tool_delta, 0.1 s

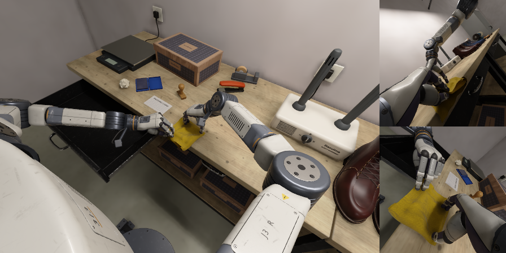R 36 594 493, -1 100 1, -77 -1 63, 67, tips 15 5 124, 21 88 126, 4 88 125, -9 33 67, -20 35 61. L -62 586 443, 70 71 3, -71 70 -3, 0, tips 15 -38 125, 24 -49 125, 7 -51 126, -10 -43 56, -22 -42 51. Base. Camera 1510, 2 77 64, 100 -3 0

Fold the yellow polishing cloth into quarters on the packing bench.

R499500503500500500499t500500500i500500500r500500499l501500500 L497498498498500500500t501484495i499506497m499507496r500500500l500500500 B500500500
